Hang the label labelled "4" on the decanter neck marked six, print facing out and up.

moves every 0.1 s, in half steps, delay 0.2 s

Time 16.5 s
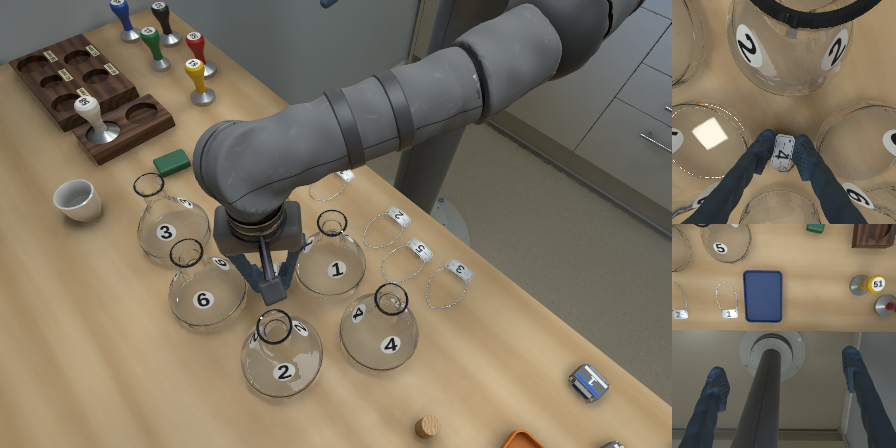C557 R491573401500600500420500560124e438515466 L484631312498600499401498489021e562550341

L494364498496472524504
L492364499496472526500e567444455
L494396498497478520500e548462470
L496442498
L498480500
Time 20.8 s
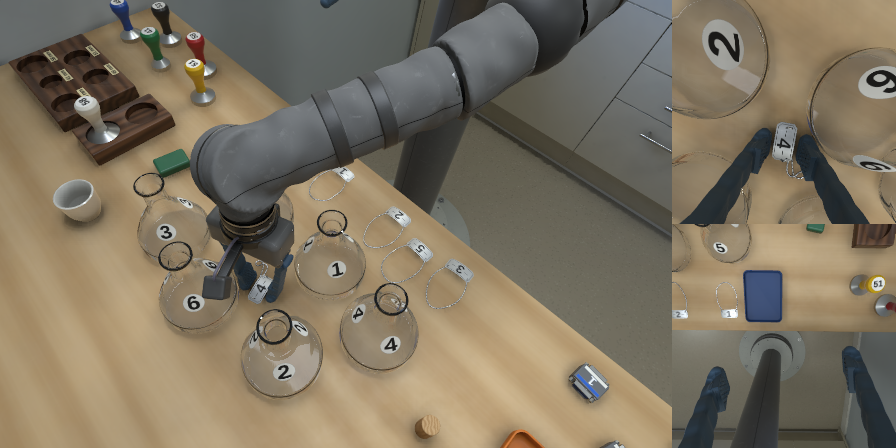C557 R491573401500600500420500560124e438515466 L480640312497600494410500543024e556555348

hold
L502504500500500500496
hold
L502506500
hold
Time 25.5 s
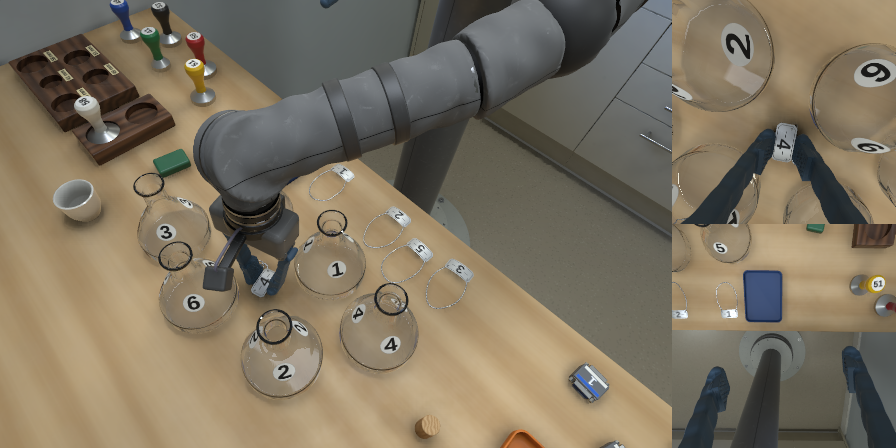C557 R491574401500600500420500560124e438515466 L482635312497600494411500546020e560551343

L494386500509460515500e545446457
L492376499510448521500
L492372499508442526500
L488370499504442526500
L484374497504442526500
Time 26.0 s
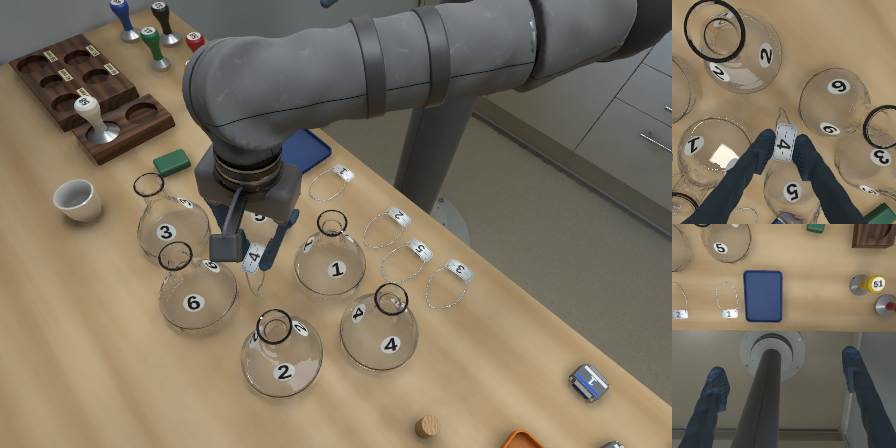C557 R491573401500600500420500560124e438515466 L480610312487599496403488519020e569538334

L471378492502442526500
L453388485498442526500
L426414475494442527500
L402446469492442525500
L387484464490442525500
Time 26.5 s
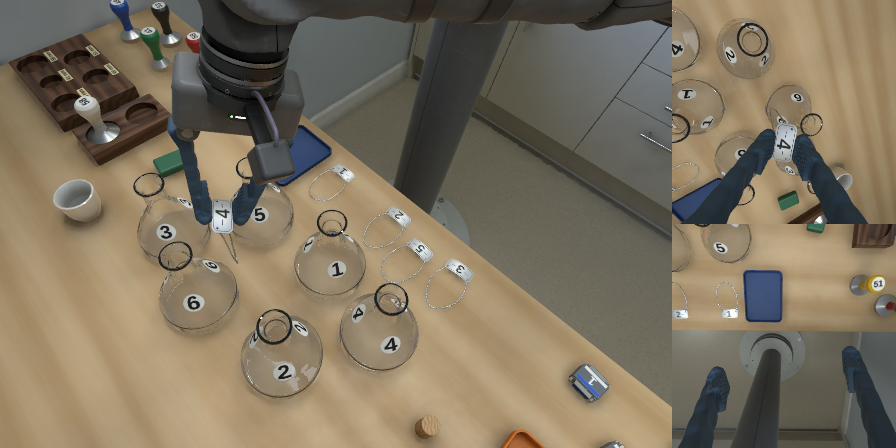C557 R491573401500600500420500560124e438515466 L472584310471595486408468476020e573528332

L389514462488446523500
L418558472487460517500
L451590484491478511500
L479602491
L494592496
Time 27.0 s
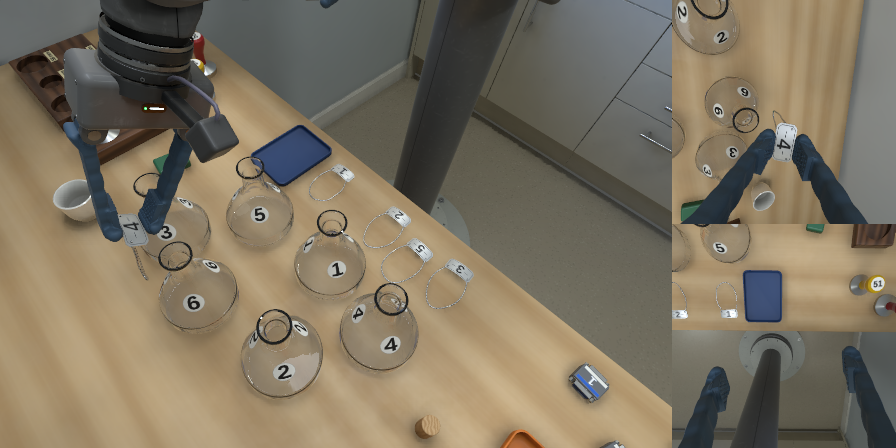C557 R491573401500600500420500560124e438515466 L452589303466589469427455449020e554533348

L498560500
hold
L502508500500498500500
hold
hold
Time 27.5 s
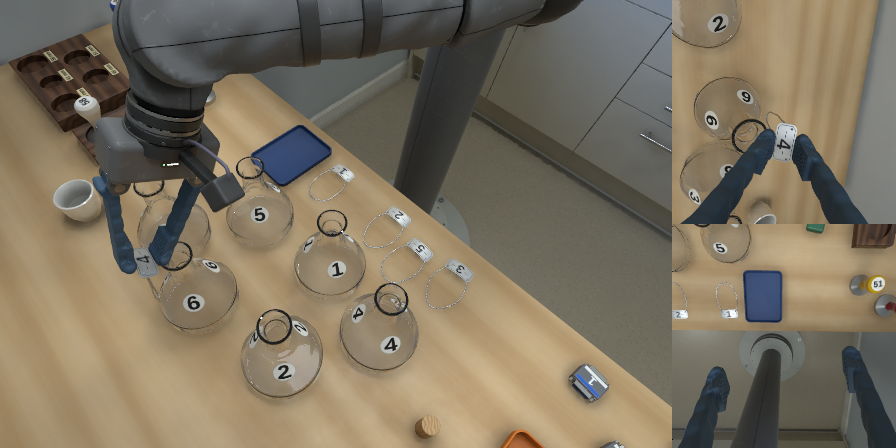C557 R491573401500600500420500560124e438515466 L451602303465588468428453449020e553540349

hold
hold
hold
hold
hold
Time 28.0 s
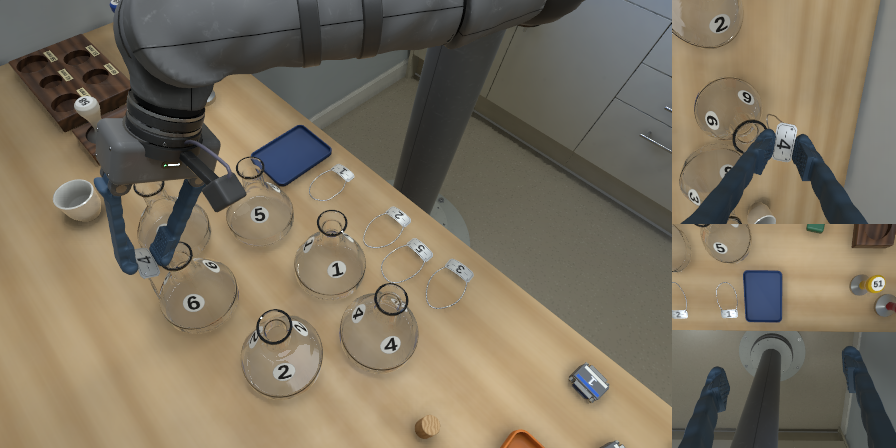C557 R491573401500600500420500560124e438515466 L451602303466588468428453448020e553540349

hold
hold
hold
hold
hold
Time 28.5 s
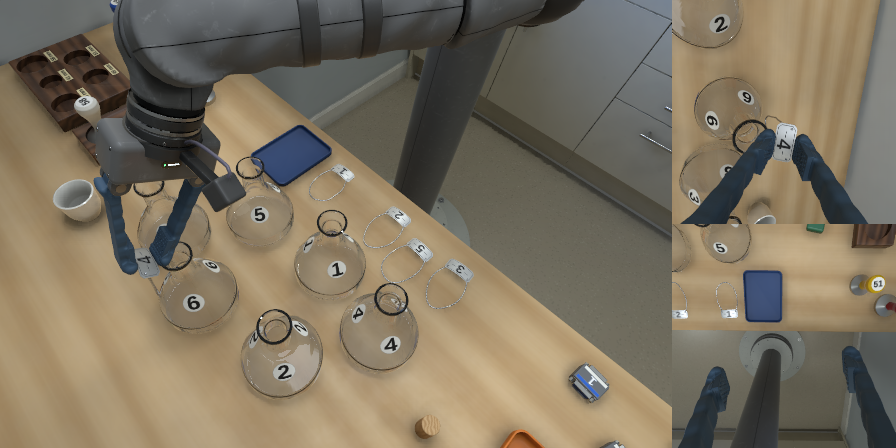C557 R491573401500600500420500560124e438515466 L451602303466588468428453448020e553540349

hold
hold
hold
hold
hold
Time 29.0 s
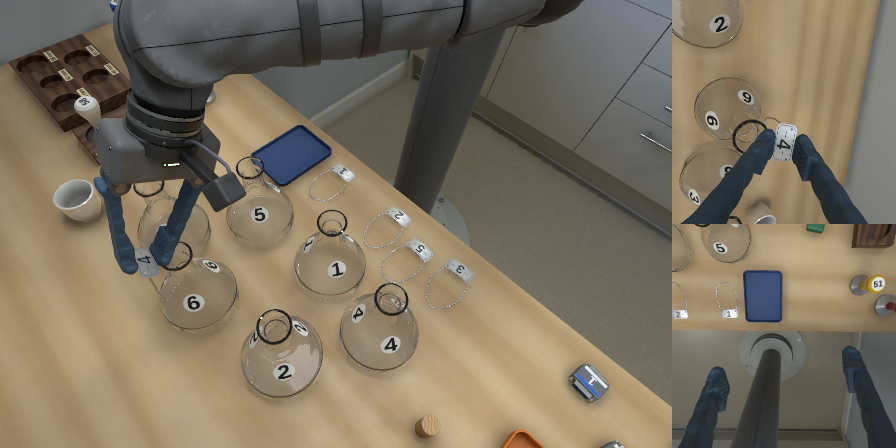C557 R491573401500600500420500560124e438515466 L451602303466588468428453448020e553540349

hold
hold
hold
hold
hold
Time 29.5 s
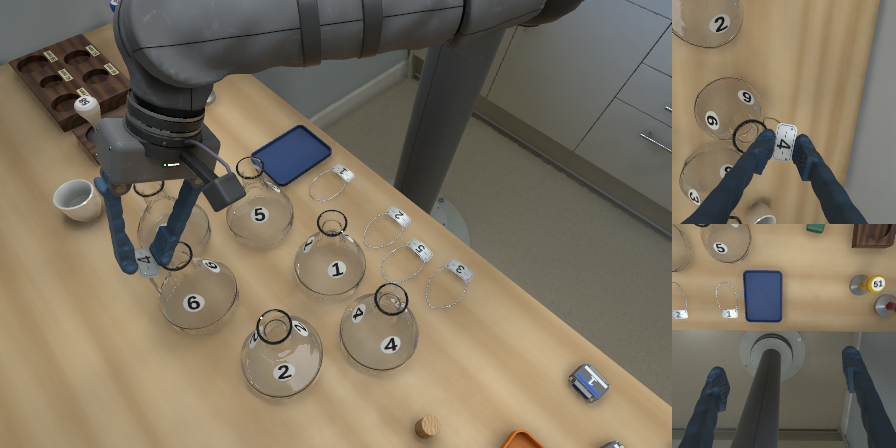C557 R491573401500600500420500560124e438515466 L451602303466588468428453448020e553540349

hold
L517500513e532504466
L538500527
L559500542
L570502547
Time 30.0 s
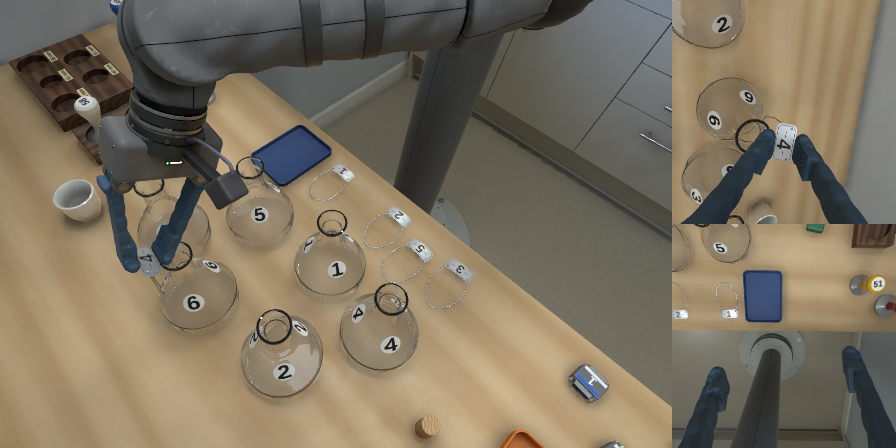C557 R491574401500600500420500560124e438515466 L454602305466588467428453449020e558541344

L572516549
L565536545
L546560531
L523580518
L509584507
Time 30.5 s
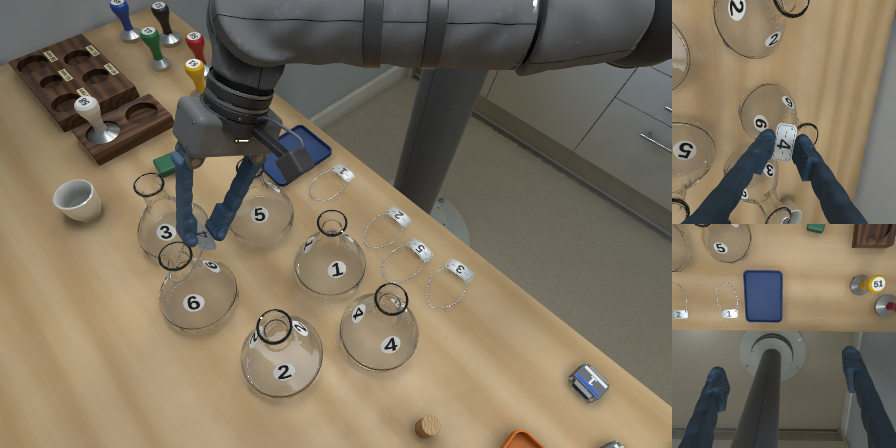C557 R491573401500600500420500560124e438515466 L468607314465588467428453449020e573541332

L502582504
L502566502
L502552500
L500530500
hold
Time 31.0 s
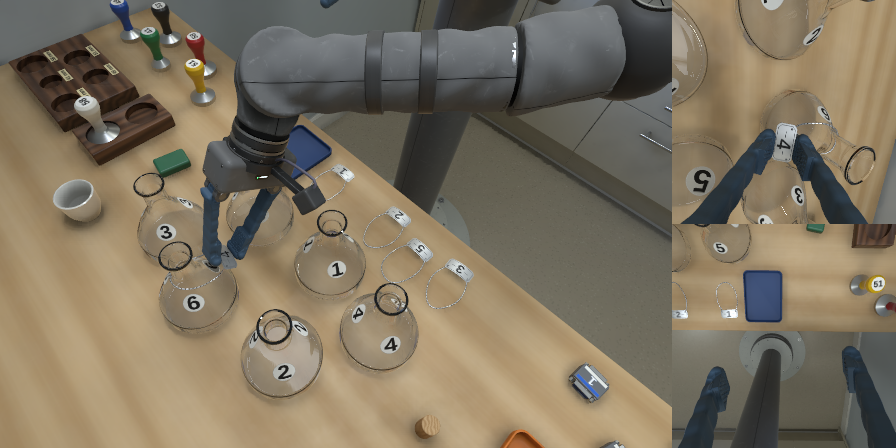C557 R491574401500600500420500560124e438515466 L469623315466588468428454448020e573550333

hold
hold
L500500500500502500510
L500500500500500500509
hold
L500500500500500500500
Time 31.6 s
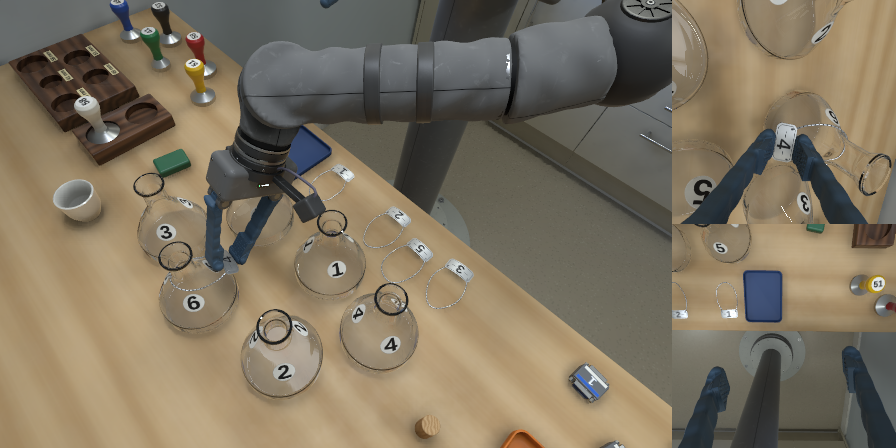C557 R491573401500600500420500560124e438515466 L469625315466588468428453449020e573551333

hold
hold
L502496502
L508472505
L515442511e519470483
L521414515
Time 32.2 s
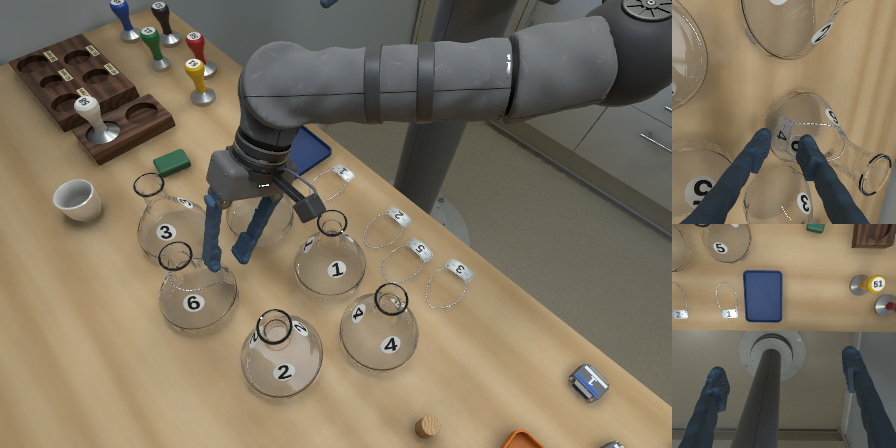C557 R491573401500600500420500560124e438515466 L469624315466588468428453449029e574551333

L525402518
L527396518
L527396518500500500535
L525402518
L523414514
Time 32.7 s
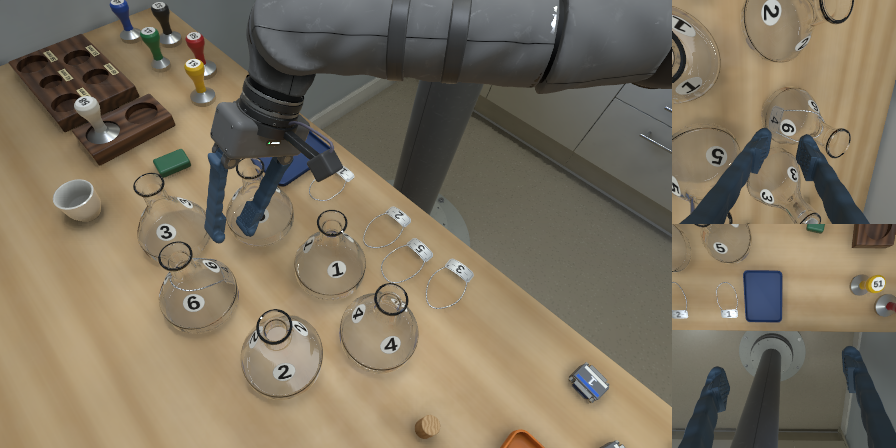C557 R491573401500600500420500560124e438515466 L474605319465588468428453449029e580538328

L515442511
hold
hold
hold
hold
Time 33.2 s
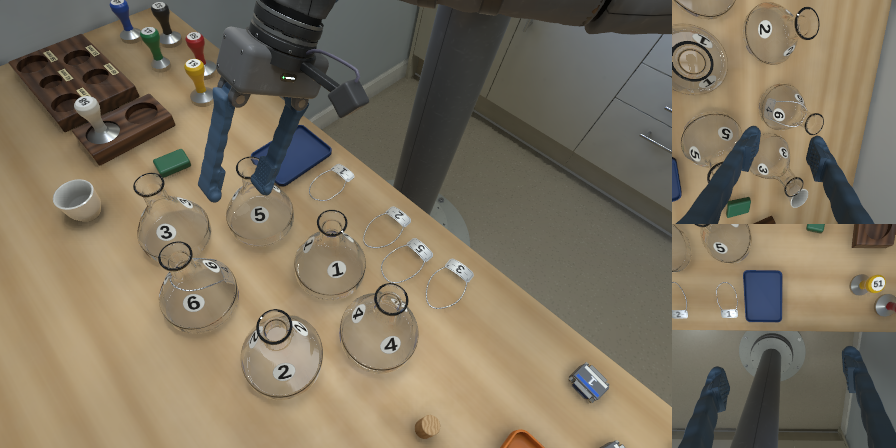C557 R491573401500600500420500560124e438515466 L478591321465588468428453449064e582531327

hold
L500500500
hold
hold
hold
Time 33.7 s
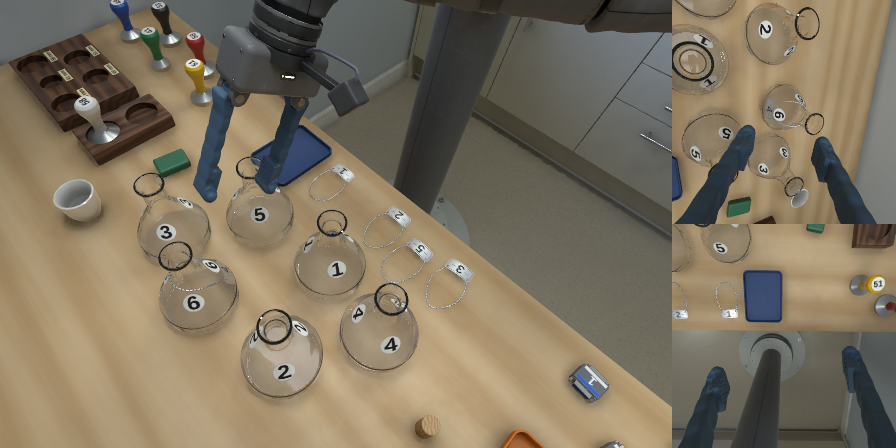C557 R491573401500600500420500560124e438515466 L477591321465588468428453449064e582530327

hold
hold
